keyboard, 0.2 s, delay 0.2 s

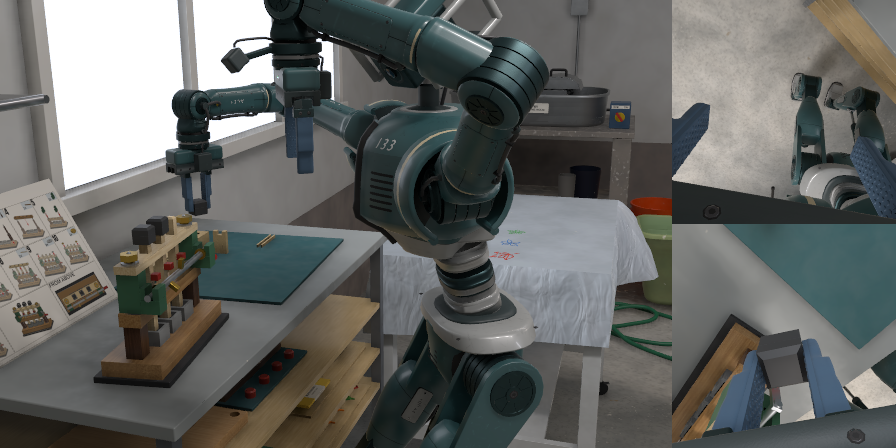R -300 392 1633, 0 100 0, 78 0 63, 30. L -54 193 1073, 0 100 0, -17 0 98, 110. Base. Camera 613, -1 26 97, 100 2 0

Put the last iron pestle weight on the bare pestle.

R> a5 r24 s41 q9 x11
